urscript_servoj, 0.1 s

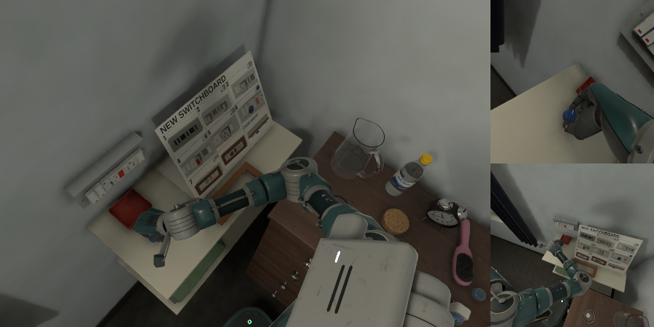R joints 50 27 -81 101 25 -62 51, 498 61 15, 1 -1 -100, 87 49 0, 13, tips 15 26 124, 15 65 125, 6 43 73, -10 40 65, -21 39 59. Torso joints 899. Base. Camera 151 142 1011, 31 -40 -86, -66 -74 11
servoj([0.8723, 0.4642, -1.4212, 1.7678, 0.4284, -1.0799, 0.8948])
rq_move(221)
set_thumb([0.015, 0.026, 0.124])
set_index([0.015, 0.065, 0.125])
set_middle([0.006, 0.043, 0.073])
set_ring([-0.010, 0.040, 0.065])
set_little([-0.021, 0.039, 0.059])
set_torso([0.899])
set_base([0.000, 0.000, 0.0000])

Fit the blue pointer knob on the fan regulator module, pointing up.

servoj([0.8725, 0.4644, -1.4210, 1.7692, 0.4283, -1.0804, 0.8950])
rq_move(255)
set_thumb([0.016, 0.041, 0.120])
set_index([0.017, 0.053, 0.121])
set_middle([0.006, 0.043, 0.071])
set_ring([-0.010, 0.040, 0.062])
set_little([-0.020, 0.039, 0.056])
